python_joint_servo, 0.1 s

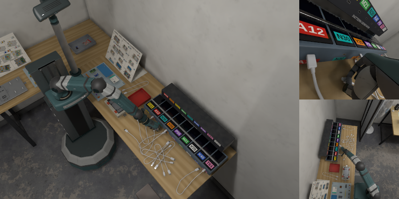R joints -35 68 74 0 1, 617 413 2, 1 2 -100, 82 57 2, 0, tips 18 41 106, 19 51 107, 7 44 70. Torso joints 711. Base. Camera 1323 -140 1703, -46 34 -82, 63 78 -3
arm.servo_j([-0.616, 1.190, 1.294, -0.008, 0.009])
arm.gripper.move(0.000)
arm.move_thumb(0.018, 0.041, 0.106)
arm.move_index(0.019, 0.051, 0.107)
arm.move_middle(0.007, 0.044, 0.070)
torso.move(0.711)
base.move(0.000, 0.000, 0.000)

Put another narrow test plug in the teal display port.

arm.servo_j([-0.616, 1.192, 1.293, -0.009, 0.008])
arm.gripper.move(0.005)
arm.move_thumb(0.018, 0.030, 0.108)
arm.move_index(0.017, 0.064, 0.108)
arm.move_middle(0.007, 0.044, 0.072)
